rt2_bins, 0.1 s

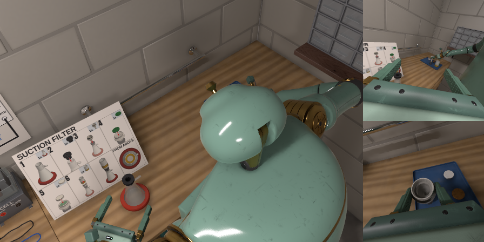R 414 -500 120, 77 -14 -62, -17 -99 1, 56. L 290 175 341, 43 -90 -7, -90 -43 3, 110. Camera -132 327 1187, 47 -43 -77, -73 -68 -7

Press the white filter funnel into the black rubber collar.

0 136 143 131 128 128 134 136 128 128 128 128 128 128 0
